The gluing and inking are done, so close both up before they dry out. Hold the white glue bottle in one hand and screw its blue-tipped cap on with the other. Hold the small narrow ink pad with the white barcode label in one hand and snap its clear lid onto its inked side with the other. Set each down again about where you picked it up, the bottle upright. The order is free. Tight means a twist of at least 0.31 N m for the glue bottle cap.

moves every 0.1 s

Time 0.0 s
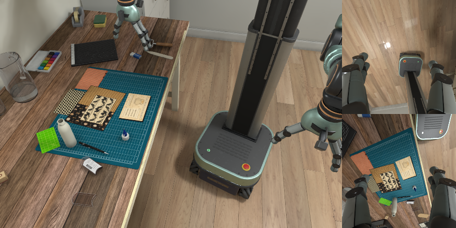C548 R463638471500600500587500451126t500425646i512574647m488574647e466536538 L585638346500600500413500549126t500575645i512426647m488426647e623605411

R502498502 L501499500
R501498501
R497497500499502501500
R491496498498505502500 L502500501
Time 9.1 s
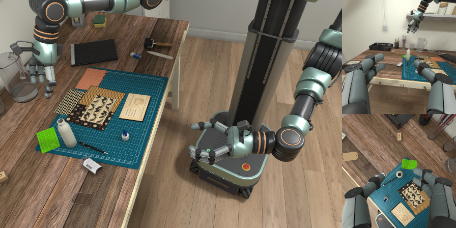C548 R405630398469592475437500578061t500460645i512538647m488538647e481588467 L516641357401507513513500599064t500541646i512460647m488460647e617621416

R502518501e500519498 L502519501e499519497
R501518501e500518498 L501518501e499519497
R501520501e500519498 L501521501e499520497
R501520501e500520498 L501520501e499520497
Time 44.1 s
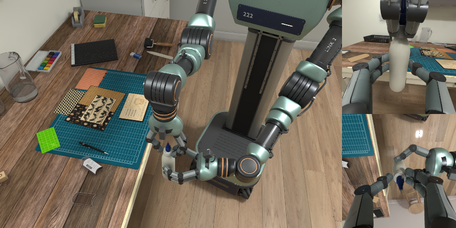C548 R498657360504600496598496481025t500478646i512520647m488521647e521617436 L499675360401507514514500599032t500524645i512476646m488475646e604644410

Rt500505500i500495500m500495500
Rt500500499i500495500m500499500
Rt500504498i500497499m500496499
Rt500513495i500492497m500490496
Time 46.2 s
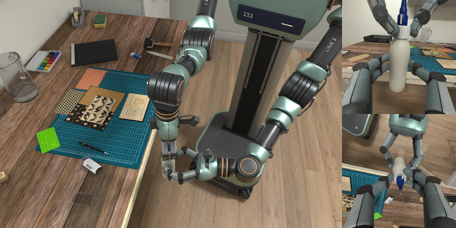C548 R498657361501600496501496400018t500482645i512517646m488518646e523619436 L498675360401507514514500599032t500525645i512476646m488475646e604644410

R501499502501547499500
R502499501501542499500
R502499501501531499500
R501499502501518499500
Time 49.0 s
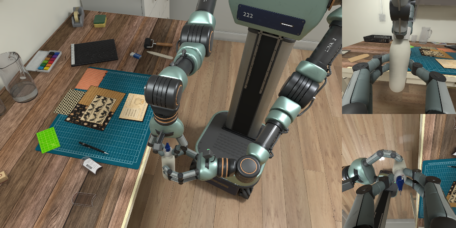C548 R498658360503600500403503525018t500482645i512516646m488518646e521613435 L499675360401507514514501599032t500525645i512476646m488475646e604644410

hold
R501499502501515499500
R501499502502528499500
R501499502501522499500
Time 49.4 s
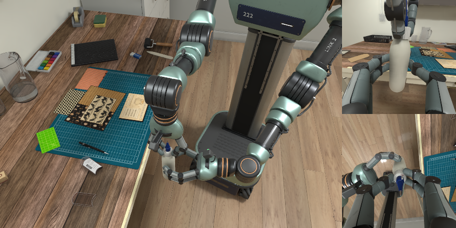C548 R498658360504600501410503543018t500482645i512516646m488518646e521612434 L499675360401507514514501599032t500525645i512476646m488475646e604644410

R501499502500509499500
hold
hold
R501499502501514499500
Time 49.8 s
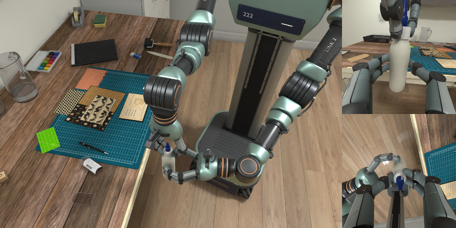C548 R498658360504600501414504550018t500482645i512516646m488518646e521612434 L499675360401507514514501599032t500525645i512476646m488475646e604644410

R501499502501525499500
R501498502501520499500
R501499503500509499500t500526487i500483493
hold
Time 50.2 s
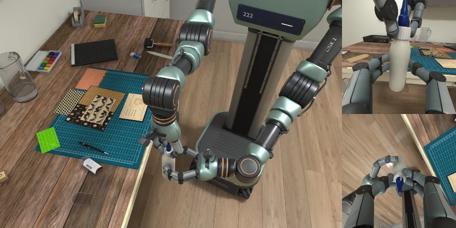C548 R498657360505600501428503569017t500482645i512514645m488519646e520612434 L499675360401507515515501599032t500525645i512476646m488475646e604644410

hold
Rt500520491i500488495m500483493
Rt500507498i500496499m500494499
Rt500499500i500501500m500501500
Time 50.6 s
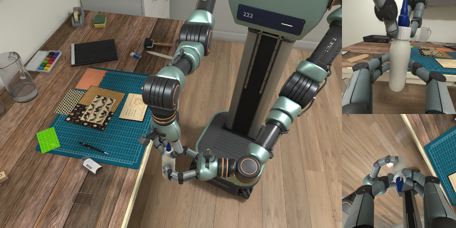C548 R498657360506600500428504570019t500481645i512514645m488519647e520612435 L499675360401507514514501599032t500525645i512476646m488475646e604644410

Rt500498500i500502500m500502500
Rt500498499i500504500m500503500
Rt500498499i500505500m500503500
hold
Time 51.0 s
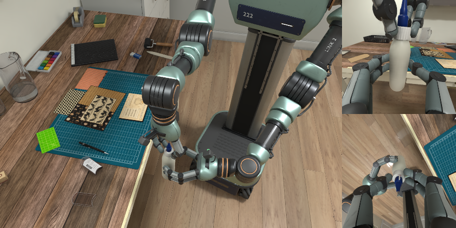C548 R498658360506600500429504570026t500477645i512518645m488522647e520612435 L499675360401507514514501599032t500525645i512476646m488475646e604644410

Rt500499500i500503500
R501498502500498500500i500501500
R501498502500494500500
R501498503500489500500
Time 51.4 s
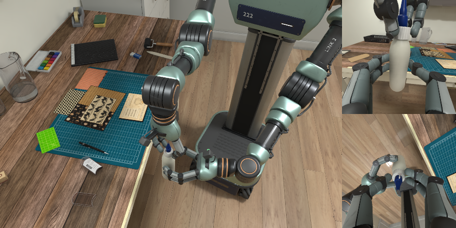C548 R498657360506600501425504566028t500476645i512520645m488523647e520612435 L499675359401507514514500599032t500525645i512476646m488475646e604644410

R502499504499481501500t500501500
R503499504499476501500
R503499503500482501500
Ri500501500
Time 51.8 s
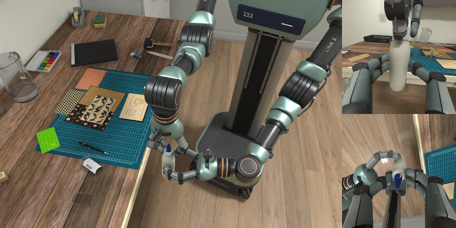C548 R499657361505600502410503544028t500477645i512520645m488523647e521613435 L499675360401507514514500599032t500525645i512476646m488475646e604644410

hold
hold
R501499500t500504501i500503502m500495500
R501499498
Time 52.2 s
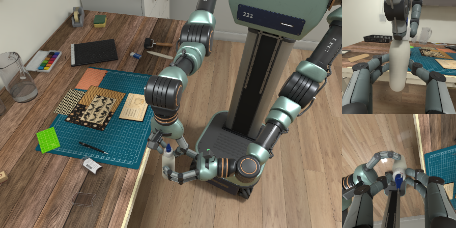C548 R499658360504600502410503544026t500479646i512522646m488521647e521613434 L499675360401507514514500599032t500525645i512476646m488475646e604644410

Rt500504500i500502501m500495500
Rt500506500m500495500
R501499502t500502500i500499500m500499500
Rt500511496i500491498m500491497
R501499502500502500500t500518492i500485495m500485494
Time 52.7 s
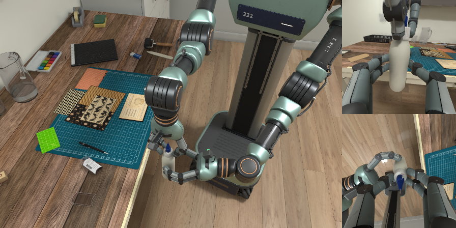C548 R499657360504600502410503544021t500482646i512522647m488519647e521612434 L499675360401507514514500599032t500525645i512476646m488475646e604644410

R501499501500509499500t500521490i500483494m500482493
R501498501500515499500t500523488i500482493m500480491
R501498501500512499500t500525487i500482493m500479491
Rt500527485i500479492m500476489
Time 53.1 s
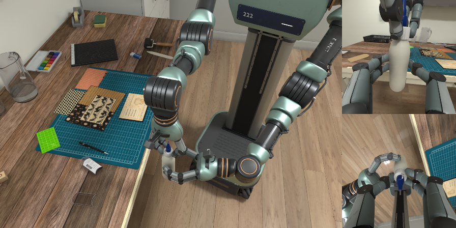C548 R499658360506600501418504557018t500483645i512520646m488518646e520611434 L499675360401507514514500599032t500524645i512476646m488475646e604644410

Rt500530483i500477491m500474488
Rt500531481i500476490m500473487
hold
hold
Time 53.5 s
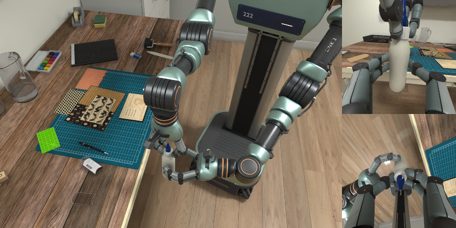C548 R499658360506600501418504557017t500484644i512520646m488518646e520611434 L499675360401507515515500599032t500524645i512475646m488475646e604644410

R501498502
R501497502
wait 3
R501498502500508500500
R501498502500514500500
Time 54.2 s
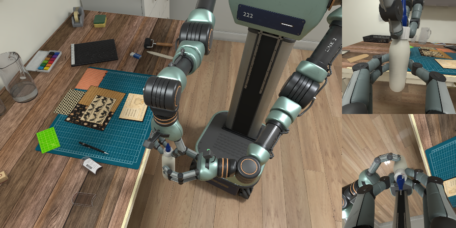C548 R499657360506600501420504559017t500484644i512520646m488518646e520611434 L499675360401507515515500599032t500524645i512475646m488475646e604644410

R501498502500511500500
hold
hold
R501498501500508499500
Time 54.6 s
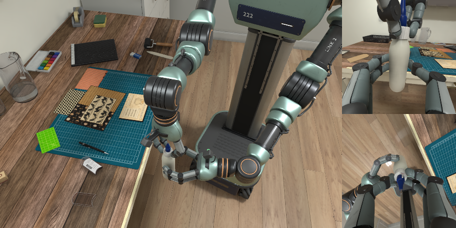C548 R499657360506600501425504566017t500484644i512521646m488517646e521612434 L499675360401507515515500599032t500524644i512475646m488475646e604644410

R501498501500514499500
R501497502500511499500t500530483i500474489
R501497502
hold
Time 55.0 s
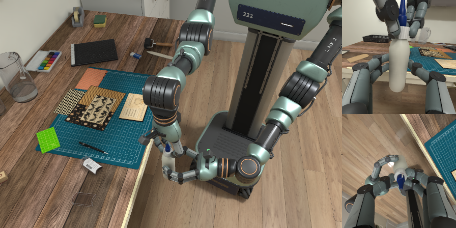C548 R499657360507600501433504575016t500485644i512521646m488516646e520612434 L499675360401507515515500599032t500524644i512475646m488474647e604644410

R501498502499502500500
hold
hold
R501497501500507499500
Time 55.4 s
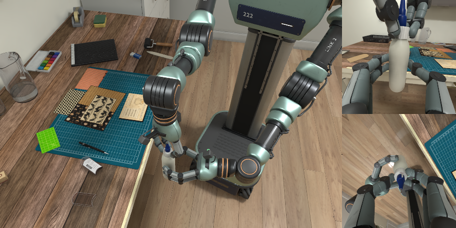C548 R499658360507600500434504575016t500485644i512521646m488515646e520613435 L499675360401507515515500599032t500524644i512475646m488474647e604644409

R501497501500512499500
R500498501500510499500
Lt500469486i500530487m500530487
R501497502500502500500
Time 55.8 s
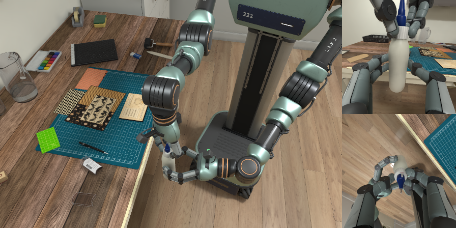C548 R499658359507600500442505581016t500485644i512521646m488515645e520612435 L499675360401507515515500599032t500523644i512475647m488474647e604644409

R501497502
hold
R501498502500503500500
R501498502500507500500
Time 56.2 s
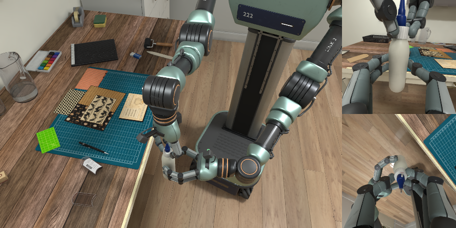C548 R499657359507600500442504582016t500485644i512521646m488515645e520612435 L499675360401507515515500599032t500524644i512475647m488474647e604643409

R501498502500511499500
R501498501500510499500
hold
hold
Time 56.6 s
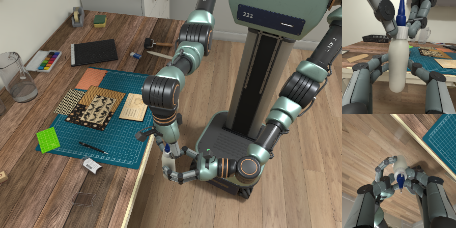C548 R499658359507600499451504587016t500485644i512521646m488514645e520613435 L499675360401507515515500599032t500523644i512474647m488474647e604643409

R501497502i500473488m500477489
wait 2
Rt500523488i500479492m500483492
Rt500508497i500493498m500494498
Rt500499500i500501500m500501500
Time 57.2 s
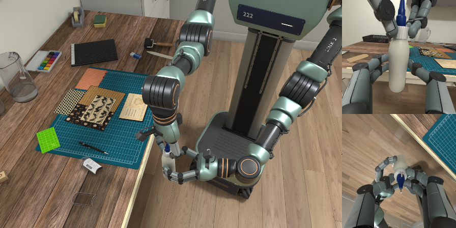C548 R499657359507600499451504587016t500484644i512521646m488514645e520613435 L499675360401507515515500599032t500523644i512475647m488474647e604643409

Rt500498500i500502500m500502500
Rt500497500i500503500m500503500
Rt500497500i500503500m500504500
Rt500486500i500512500m500515500
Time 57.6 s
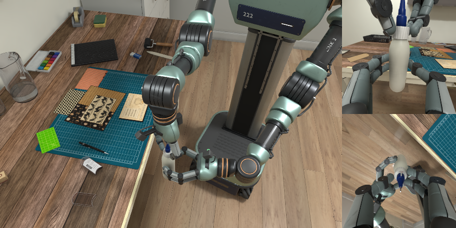C548 R499657359508600499452505587023t500481645i512524646m488518646e520613435 L499675360401507514514500599032t500524644i512475646m488475646e604644410

Rt500483500i500514500m500521500
Ri500509500m500516500
Rt500493500i500503500m500507500
hold
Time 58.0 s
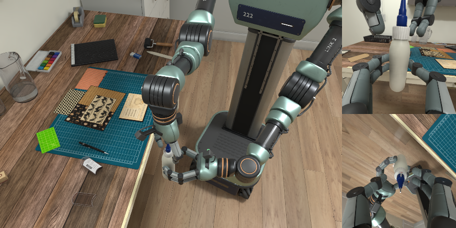C548 R499657359508600499452505588054t500465645i512536646m488536646e520613435 L499675360401507514514500599032t500525645i512476646m488475646e604644410

hold
R501500502499499501500
R501500502496492503500
R501500503492484506500
R501500504490479508500
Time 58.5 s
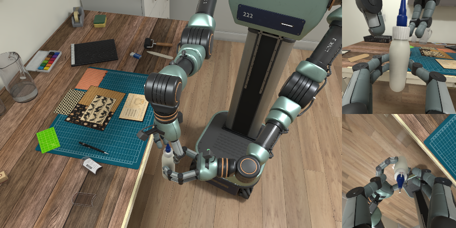C548 R499657359505600496445507584055t500464645i512536646m488536646e522618436 L498675360401507514514500599032t500525645i512476646m488475646e604644410

R501500504488477508500
R501500503488476508500
R500500503488476509500
R500500503488476509500
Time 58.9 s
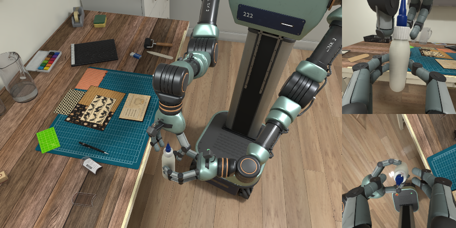C548 R499658360497597477418511556055t500464645i512536646m488536646e528631442 L499675360401507514514500599032t500525645i512476646m488475646e604644410

R500501503488476509500
R500501503488476509500
R500502503489478508500
R500511503492484506500
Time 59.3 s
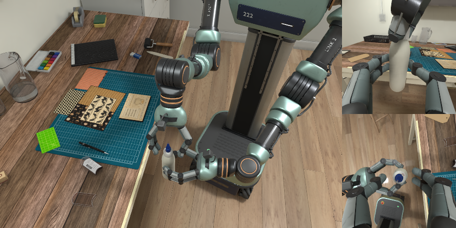C548 R498658360496591459403506524055t500464645i512536646m488536646e532640449 L499675360401507514514500599032t500525645i512476646m488475646e604644410

R500519502495491503500
R500522501498496502500
R501517500
R501509501
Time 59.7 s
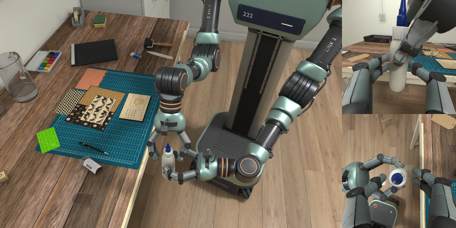C548 R498666360496589455401503515055t500464645i512536646m488536646e533644453 L498675360401507514514500599032t500525645i512476646m488475646e604644410

R501503501
hold
hold
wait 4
R501499500
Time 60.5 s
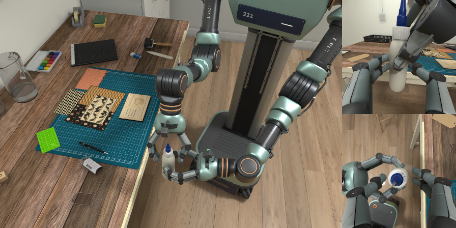C548 R498667360496589455401503515055t500464645i512536646m488536646e533645453 L499675360401507514514500599032t500525645i512476646m488475646e604644410

hold
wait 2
Rt500505500i500495500m500495500
hold
R501499502i500495500
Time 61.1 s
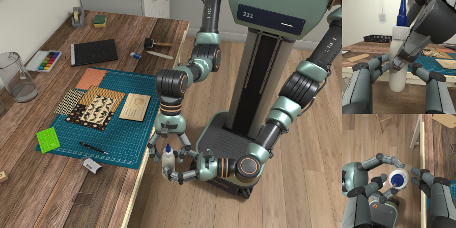C548 R498667360496589455401503515049t500467645i512533646m488533646e533644453 L499675360401507514514500599032t500525645i512476646m488475646e604644410

Rt500504500i500495500m500496500
Rt500504500i500495500m500496500
Rt500504500i500495500m500496500
Rt500504500i500495500m500496500
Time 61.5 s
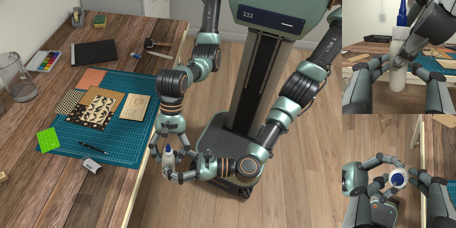C548 R498668360496589455401503515039t500471645i512527646m488529646e533645453 L499675360401507514514500599032t500525645i512476646m488475646e604644410

Rt500504500i500495500m500496500
Rt500504500i500499500m500496500
Rt500499500i500501500m500496500
Rt500503499i500497499m500499500
Rt500510498i500491498m500494499
Rt500516495i500487497m500490497
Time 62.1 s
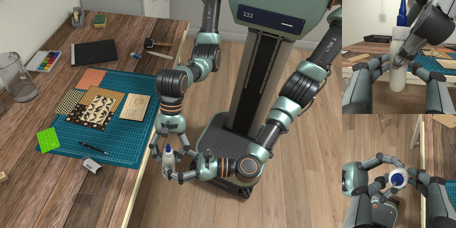C548 R498668360496589455401503515034t500474645i512525646m488526646e533645453 L499675360401507514514500599032t500525645i512476646m488475646e604644410

Rm500489497
Rt500515495i500487497m500488497
Rt500515495
Rt500516495i500487496
Ri500486496
hold
Rt500517495m500487497 Lt500483494i500515495m500515495
Rt500517494m500487496 Lt500501500i500501500m500501500
Lt500501500i500499500m500499500
Lt500502500i500497500m500498500
Lt500502500i500497500m500497500
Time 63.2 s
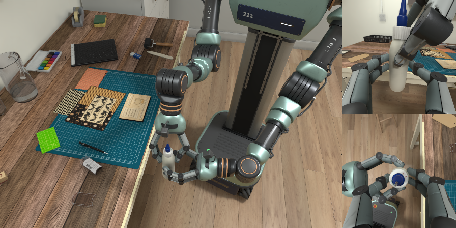C548 R498668360496589455401503515032t500475645i512524647m488525646e533645453 L499675360401507514514500599037t500527645i512473646m488473646e604644410

Lt500508500i500492500m500492500
Lt500509500
Lt500506500
hold
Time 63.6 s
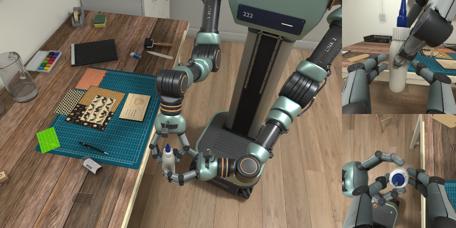C548 R498668360496589455401503515032t500475645i512524647m488525646e533645453 L499675360401507514514500599052t500535645i512466646m488466646e604644410

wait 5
L501499502
hold
hold
hold
R491498502
R480498504
